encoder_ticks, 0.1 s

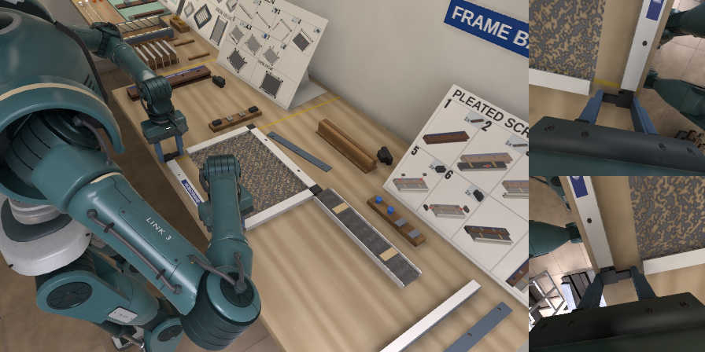R joints 38 62 -69 130 -125 85 -25, 296 -230 863, 0 0 -100, 100 1 0, 47. L joints 55 39 -89 125 -124 88 -3, 295 109 863, 0 -1 -100, -100 0 0, 47. Torso joints 460. Base. Camera 77 -716 1577, 39 60 -70, 84 -54 1
2475,2748,1264,3523,629,3013,1761,47,2676,2490,1037,3469,635,3052,2008,47,460,0,0,2048

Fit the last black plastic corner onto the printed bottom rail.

2478,2730,1261,3524,623,3025,1774,37,2676,2470,1037,3461,635,3058,2018,37,460,0,0,2048
